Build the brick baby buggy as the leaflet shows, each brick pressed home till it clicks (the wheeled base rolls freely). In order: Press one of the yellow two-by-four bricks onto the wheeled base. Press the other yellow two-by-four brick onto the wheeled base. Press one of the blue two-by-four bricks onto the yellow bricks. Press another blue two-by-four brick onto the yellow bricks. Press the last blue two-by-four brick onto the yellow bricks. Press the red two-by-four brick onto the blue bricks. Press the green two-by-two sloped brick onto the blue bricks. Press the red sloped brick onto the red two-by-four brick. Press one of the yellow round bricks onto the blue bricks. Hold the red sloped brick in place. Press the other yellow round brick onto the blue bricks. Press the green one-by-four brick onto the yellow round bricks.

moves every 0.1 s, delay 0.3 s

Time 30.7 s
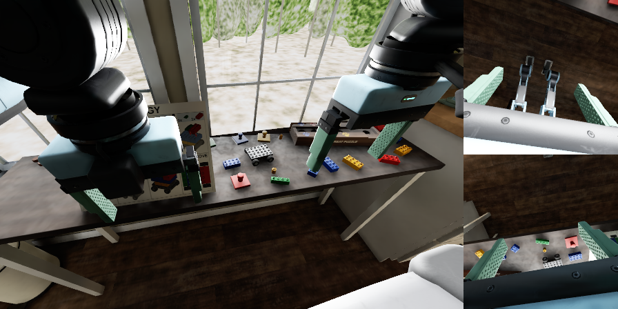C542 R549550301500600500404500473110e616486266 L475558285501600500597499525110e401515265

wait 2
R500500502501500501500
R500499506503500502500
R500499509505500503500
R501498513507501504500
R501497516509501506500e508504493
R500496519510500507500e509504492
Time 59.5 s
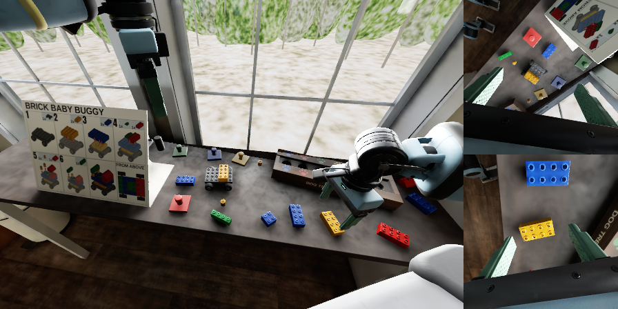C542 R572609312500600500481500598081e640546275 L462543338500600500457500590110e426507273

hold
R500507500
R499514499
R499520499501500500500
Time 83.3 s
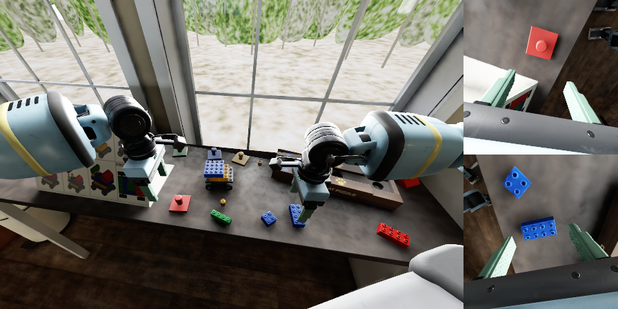C542 R548610317500600500502500600082e622544297 L451599325500600500500500400076e397538269

hold
hold
R500507500
R500515500e498502502
R500521500
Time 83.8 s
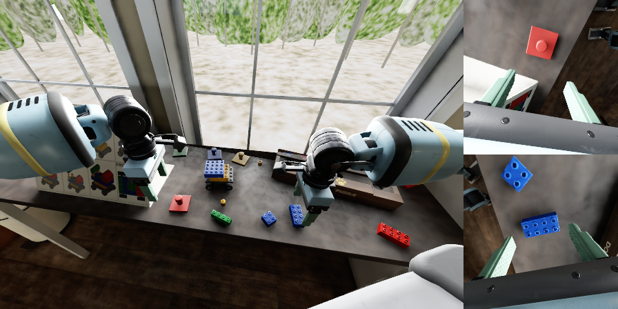C542 R550611316500600500502500600082e624545295 L451599324500600500500500400076e397538269

R500522501
R500518500
R500512500500500500460
R500506500500500500460
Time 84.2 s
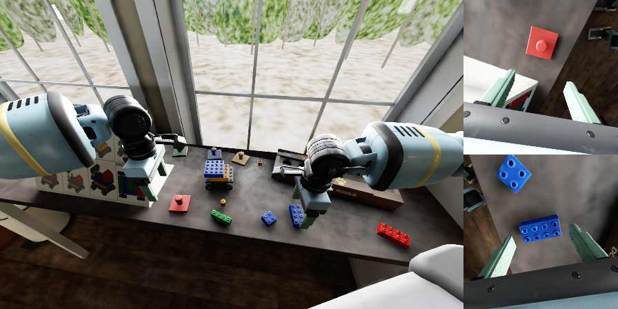C542 R550616316500600500502500600082e623546296 L451599324500600500500500400076e397538269

R500503500500500500460
R500502500500500500460
R500502500500500500490
R500502500500500500490
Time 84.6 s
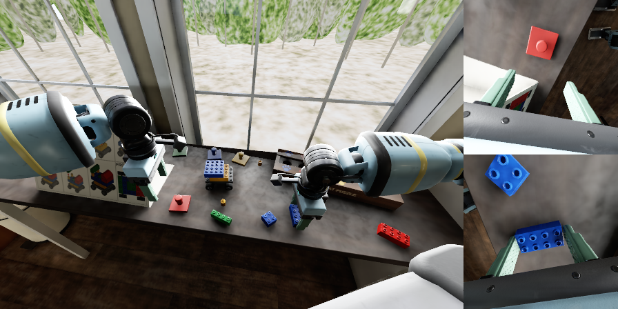C542 R550622316500600500502500600063e623548296 L451598324500600500500500400076e397538269

R500502500500500500490
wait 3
R500491500
R497480502
R484473511
R469472521500499500500e471486523
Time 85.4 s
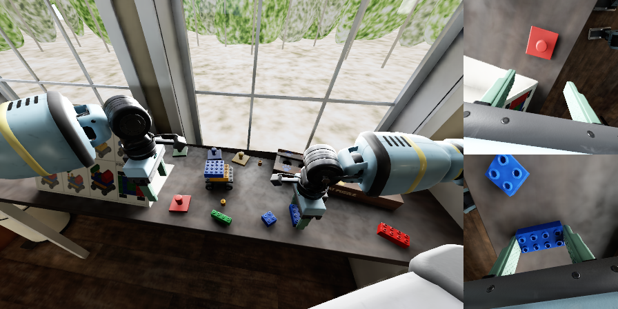C542 R550622316500600500502500600062e623548296 L451599324500600500500500400076e397538269

R458477529e460487529
R454482533500499500500e454491529
R453486533500499501500e452494526
R453486533501499501500e451493522
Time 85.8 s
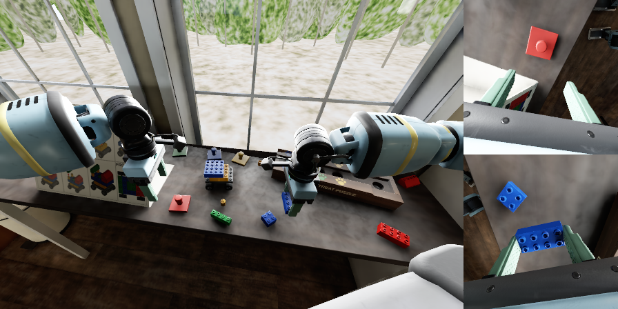C542 R541610322500600500502500600062e617544301 L451598324500600500500500400076e397538269

R452486533501498501500
R453488532
R455491531
R458493530501499500500
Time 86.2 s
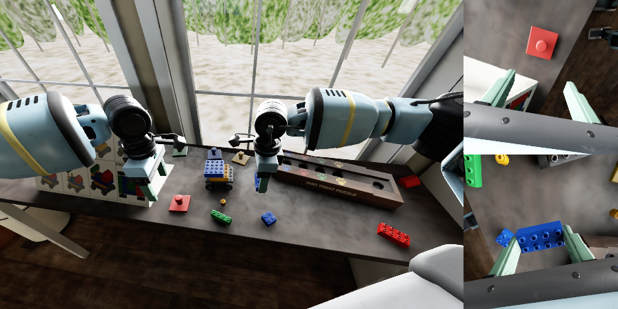C542 R520604336500600500500500600062e596541312 L451598325500600500500500400076e397538269

R469500522
R481505514
R492505507
hold
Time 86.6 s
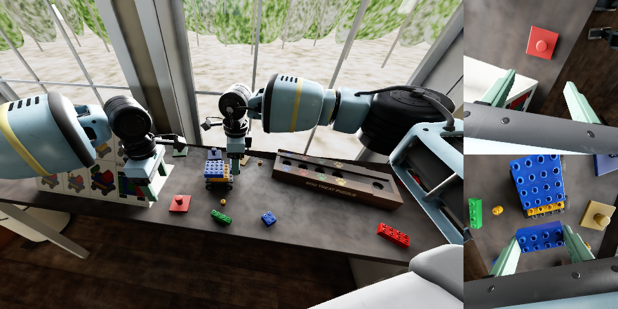C542 R501600348500600499498501600062e574540317 L451599324500600500500500400076e397538269

hold
hold
R501503500
R501506500499499500500
R501508500
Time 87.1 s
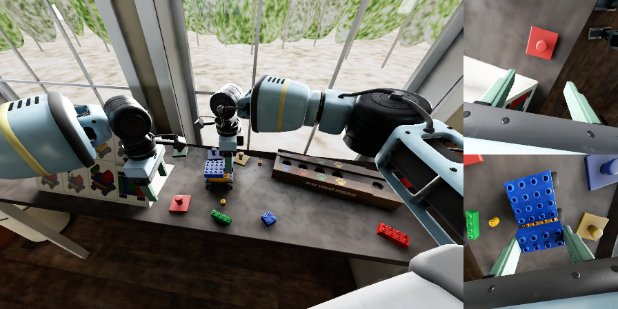C542 R497602351499600500498500600062e567541317 L451599325500600500500500400076e397538269

R500509500
R499509500
R499508500
R499506500
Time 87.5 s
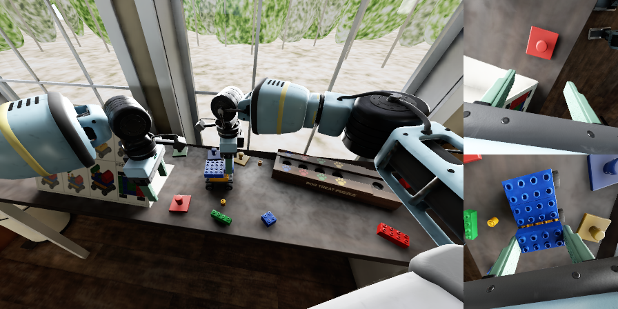C542 R498604351499600499497501600062e568543317 L451599325500600500500500400076e397538269

R500505500
R500506500
R500507500
R500510500500500499500
